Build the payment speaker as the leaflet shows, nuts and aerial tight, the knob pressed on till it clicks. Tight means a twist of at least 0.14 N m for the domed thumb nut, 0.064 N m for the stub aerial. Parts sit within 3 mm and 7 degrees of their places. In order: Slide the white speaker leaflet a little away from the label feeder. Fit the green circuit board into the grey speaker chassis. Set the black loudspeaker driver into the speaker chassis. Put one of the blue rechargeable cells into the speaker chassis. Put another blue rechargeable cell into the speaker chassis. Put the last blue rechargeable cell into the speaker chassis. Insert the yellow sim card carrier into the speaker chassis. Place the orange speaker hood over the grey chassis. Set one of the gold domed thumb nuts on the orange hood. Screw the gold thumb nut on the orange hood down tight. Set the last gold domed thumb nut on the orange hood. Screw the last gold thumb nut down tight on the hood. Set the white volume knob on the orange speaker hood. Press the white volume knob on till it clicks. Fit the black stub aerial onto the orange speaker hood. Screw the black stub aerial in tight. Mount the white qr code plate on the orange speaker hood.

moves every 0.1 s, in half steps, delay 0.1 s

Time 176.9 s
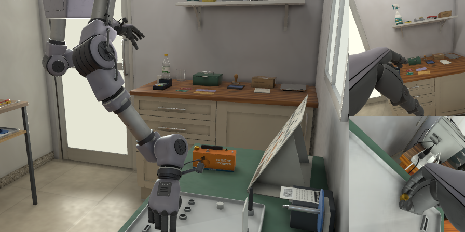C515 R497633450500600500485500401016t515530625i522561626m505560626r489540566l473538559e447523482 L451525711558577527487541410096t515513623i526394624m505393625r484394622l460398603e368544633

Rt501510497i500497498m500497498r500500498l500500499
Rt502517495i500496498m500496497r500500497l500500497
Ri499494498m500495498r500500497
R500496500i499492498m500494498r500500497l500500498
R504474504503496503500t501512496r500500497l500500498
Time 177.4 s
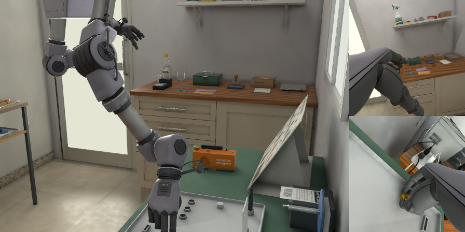C515 R497633450500600500485500401013t515533624i522562625m505560625r489540562l473538556e447523482 L451525711558577527487541410096t515513623i526394624m505393625r484394622l460398603e368544633

R511452515507488505500m500494497r500500497l500500498
R526450541521470511500r500500497l500500498
R540462571533452519500
R552470588539442522500r500501498l500501498
R555474591539440522500
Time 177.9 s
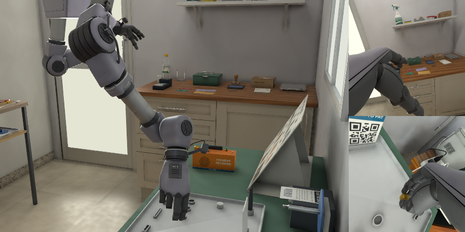C515 R504622464485597518516520403013t515533624i522561626m505560625r489540558l473538554e451510470 L451525711558577527487541410096t515513623i526394624m505393625r484394622l460398603e368544633

R555474591539438519500
R556474592539434513500t500513496m500495498r500501498l500501498
R552476591535434506500
R549478590534434502500
R550478592533432497500
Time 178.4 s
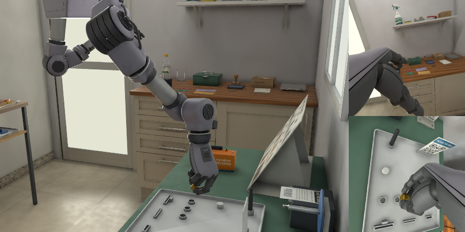C515 R517615490458586531562551440013t514533624i522561626m505560625r488542556l472539551e463506468 L451525711558577527487541410096t515513623i526394624m505393625r484394622l460398603e368544633

R550478592530432492500
R546482590528432486500
R546482590525432480500
R544484587523434474500
R542484589520434468500
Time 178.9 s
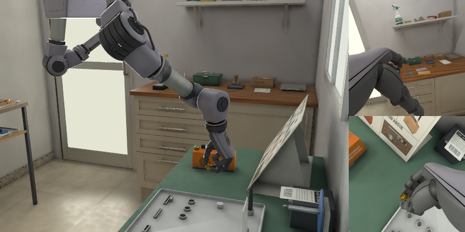C515 R529609514453586522588547503013t514533624i522561626m505560625r488542556l472539551e468511473 L451525711558577527487541410096t515513623i526394624m505393625r484394622l460398603e368544633

R541486590519436464500
R539488588518438463500
R539488588516440461500
R541490590516440458500
R542490591515442454500t502512497i499492497r500501500l500501500
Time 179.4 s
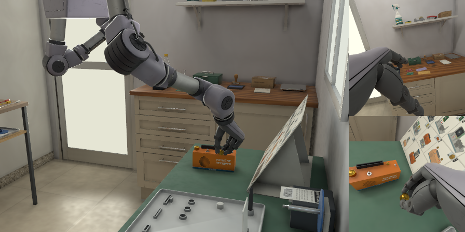C515 R541606539475596515579511560013t514533624i522561626m505560625r488542556l472539551e469522483 L451525711558577527487541410096t515513623i526394624m505393625r484394622l460398603e368544633

R539492588511444452500
R539494591511444450500
R538498587511448452500
R527514557509464468500
R514528528504480483500
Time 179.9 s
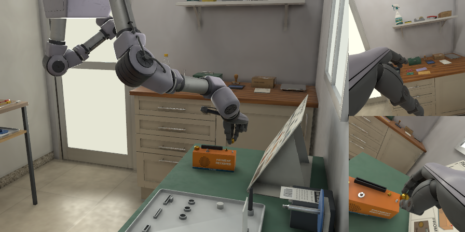C515 R552606562507597522541477588013t515532624i522561625m505560625r488543556l472540551e473532498 L452525711558577527487541410096t515513623i526394624m505393625r484394622l460398603e368544633

R505520509
hold
R499502499500500500500
hold
R499500499
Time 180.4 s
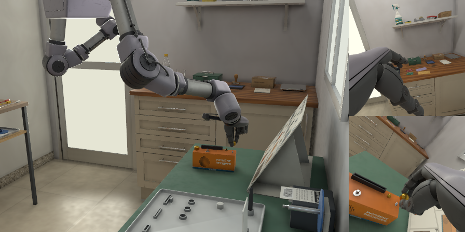C515 R553609563509597522538476589013t515532624i522561625m505560625r488543556l472540551e474533500 L451525711558577527487541410096t515513623i526394624m505393625r484394622l460398603e368544633

hold
R501504499
R500510500
R499512501
R499510501
R500510500
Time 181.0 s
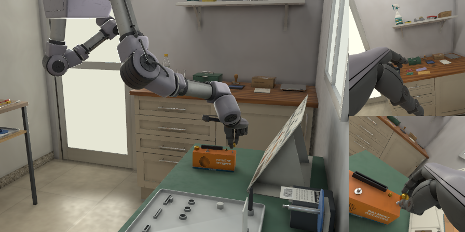C515 R552611563509597522538476589013t515532624i522561625m505560625r488543556l472540551e474534502 L451525711558577527487541410096t515513623i526394624m505393625r484394622l460398603e368544633

R500512500
R499512499
R499510501
R500510500
R500512500
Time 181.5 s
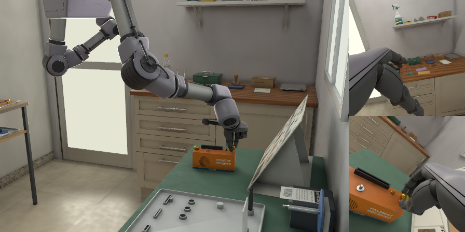C515 R552614563509597522538476589013t515532624i522561625m505560625r488543556l472540551e475535504 L451525711558577527487541410096t515513623i526394624m505393625r484394622l460398603e368544633

R500510500
R501506501497500500500
R501502504494500503500
R503500506485500508500
R503500506477500510500
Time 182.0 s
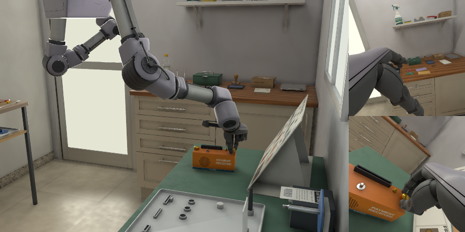C515 R553616563508598519538479590013t515533624i522561625m505560625r488543556l472540551e475536507 L451525711558577527487541410096t515513623i526394624m505393625r484394622l460398603e368544633

R501502507474500510500
R503502506477500510500
R501502504484500506500
R500504503t502513496
R500504500
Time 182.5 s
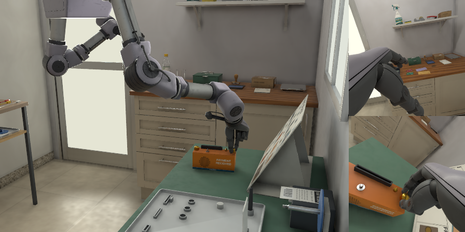C515 R553617564500600500539500592013t515532624i522560625m505559624r488543556l472540551e475539514 L452525711558577527487541410096t515513623i526394624m505393625r484394622l460398603e368544633

hold
Rt502514495m500497499
hold
hold
R499502499500530500500t502518494i499491497m500495498
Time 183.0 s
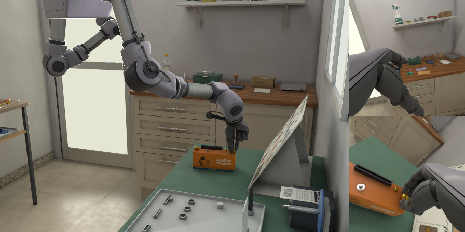C515 R553617564500600500539500592013t515532624i522560625m505559624r488543556l472540551e475539514 L451525711558577527487541410096t515513623i526394624m505393625r484394622l460398603e368544633

R499504499499562501500t502519493m500494498
R500504500500582500500i499490497
R500502500500590500500
R499502501499594499500
R500504500499590499500
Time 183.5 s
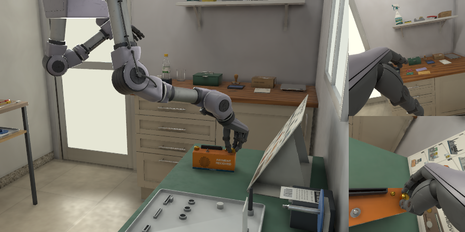C515 R553617564499600500586501550012t515533624i522561625m505559625r488543556l472540551e461544522 L451525711558577527487541410096t515513623i526394624m505393625r484394622l460398603e368544633

R500504500499584499500
R500502500499572499500
R500500500499544499500
Rt502514496i499492498m500496499
Rt501505499i500497499m500498499
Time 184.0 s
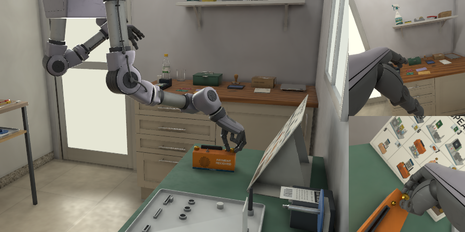C515 R553616564501600500600499493012t515533624i522561625m505559625r488543556l472540551e458546532 L451525711558577527487541410096t515513623i526394624m505393625r484394622l460398603e368544633

Rt500499500i500501500m500500499
R500500500m500501500
Ri500501500m500501500
Rt500500499i500501500m500501500
Rt500498500i500503500m500503500
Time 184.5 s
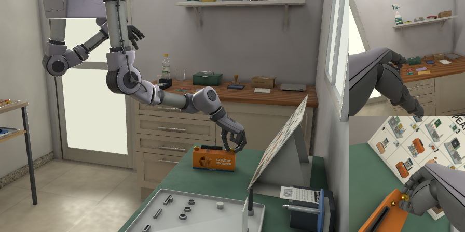C515 R553616564500600500600500493016t515530624i522562625m505561625r488543556l472540551e458546532 L451525711558577527487541410096t515513623i526394624m505393625r484394622l460398603e368544633

Rt500495500i501505500m500507500r500499503l500499502
Rr500498506l500499504
Rr500497507l500499504
R500498500m500501501r500499506l500499505
R500490500r500500504l500499504
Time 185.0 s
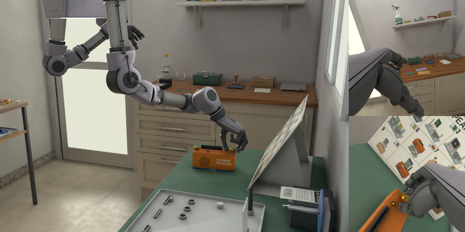C515 R553616564500600500600500493027t515526624i522567625m505568625r489540562l473539555e458546532 L451525711558577527487541410096t515513623i526394624m505393625r484394622l460398603e368544633

R499484499l500499503
R499482499l500499502
R500486500r500500501
R501492501
hold
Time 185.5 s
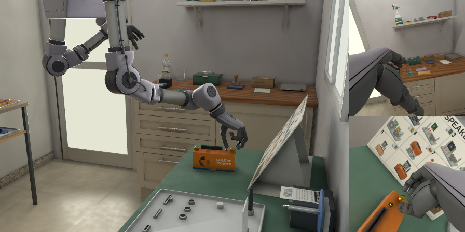C515 R553613564500600500600500493027t514525624i522568625m505568626r489540566l473538559e457546531 L451525711558577527487541410096t515513623i526394624m505393625r484394622l460398603e368544633

hold
R500500500501468501500i500498500m500498500
R497500500501434501500t501504501i500495500m500494500
R499500496500418500500t500507501
R500500497500410500500t500507500i500495500m500494500
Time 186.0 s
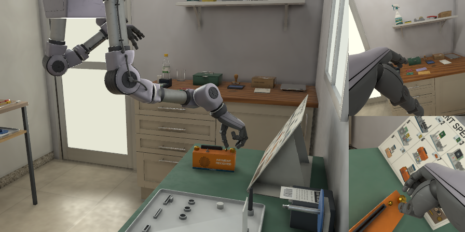C515 R553613564499600500597501524022t515527624i522564625m505564626r489540566l473538559e459544523 L451525711558577526487541410096t515513623i526394624m505393625r484394622l460398603e368544633

R501498499500400500500t500505500i500495500m500495500
R500498497501396501500t500503499i500498500m500498499
R501498499503394500500t500501500i500499500m500499500
R501498499503392500500t500501500i500499500m500499500
R501496499501392501500t501508498i500495499m500495499r500500499l500500499
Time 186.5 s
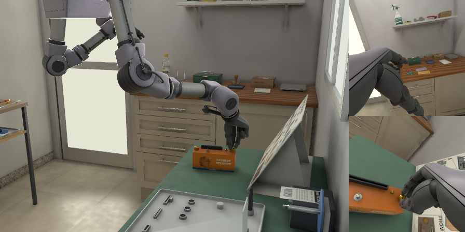C515 R553613563500600499538501593011t515534624i522560625m505559625r489540566l473538559e477538512 L451525711558577527487541410096t515513623i526394624m505393625r484394622l460398603e368544633

R501496501501392501500t500502500i500499500m500499500r500499500l500500501
R501498501503394503500m500501500l500500501
R501498501503400503500r500500501
R501500501500410503500
R500502500499420501500
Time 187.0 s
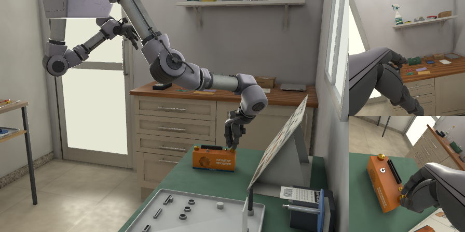C515 R553613563501600500446500584008t515536624i521559625m505558625r489540566l473538560e499532531 L451525711558577527487541410096t515513623i526394624m505393625r484394622l460398603e368544633

R499508501499446501500
R496514501
R496512498499518501500
R497510497497552500500
R496510496499574499500
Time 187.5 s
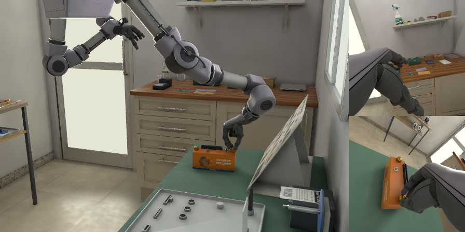C515 R553614563500600500431500572008t515535624i521559625m505558624r489540566l473538560e501531535 L452525711558577527487541410096t515513623i526394624m505393625r484394622l460398603e368544633

R494510497500582500500m500501502
R494510497500588500500
R494510497499592501500i500499500
R494510497500598500500
R494510497500602500500m500502503
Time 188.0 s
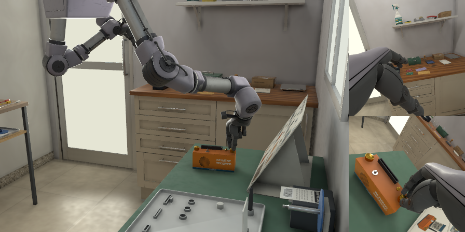C515 R553614564500600499503501600009t515535625i521559626m505558624r489540566l473538560e482537514 L452525711558577526487541410096t515513623i526394624m505393625r484394622l460398603e368544633

R494510497500600500500
R494510500500598500500
R494512500500600500500
R494512500500598500500m500504503
R494512500500596503500
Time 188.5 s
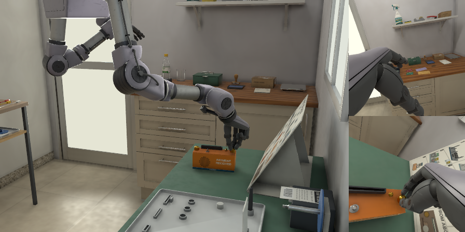C515 R553614564500600500582500557008t515534625i521558626m505556625r489540566l473538560e461543519 L452525711558577527487541410096t515513623i526394624m505393625r484394622l460398603e368544633

R493512501500598503500t500502499m500505503
R493512501499604501500
R493512501500602500500t501503499m500505503
R496512501500602500500m500505503
R496512501499602501500t501502500m500506503
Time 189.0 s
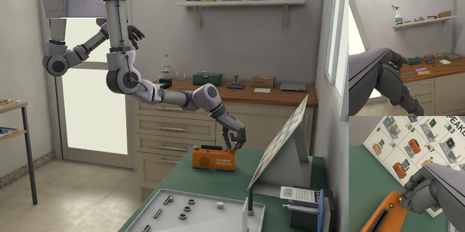C515 R554614564500600501595500468008t515535624i521558626m505557625r489540566l473538560e459546539 L452525711558577527487541410096t515513623i526394624m505393625r484394622l460398603e368544633

R496512501500594503500
R496510501501592501500
R496510501500584500500
R494510500499580501500m500506504
R494510500500566503500
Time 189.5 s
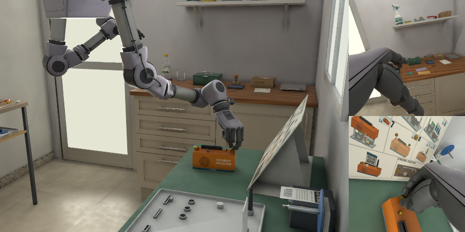C515 R554614564501600500539500408007t515536624i521558626m505558625r489540566l473538560e474542555 L452525711558577527487541410096t515513623i526394624m505393625r484394622l460398603e368544633

R494510500501536501500
hold
Rt500499500m500505503
hold
R494508500t500497501i500502500m500507503
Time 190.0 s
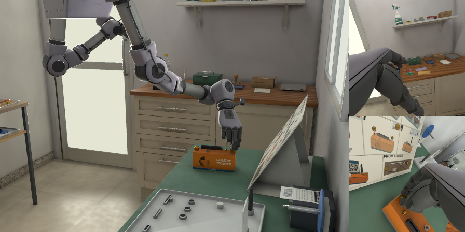C515 R554614564500600500518500402008t515536624i521558625m505558626r489540566l473538560e478541557 L452525711558577527487541410096t515513623i526394624m505393625r484394622l460398603e368544633

R496500501t500497500m500508502
R496494501500492500500i500502500m500508502
R499492499500466500500m500502500
R500496500500440500500m500496498
R497500500500426500500m500495498
R499502501501418499500t500502500i500498500m500495498
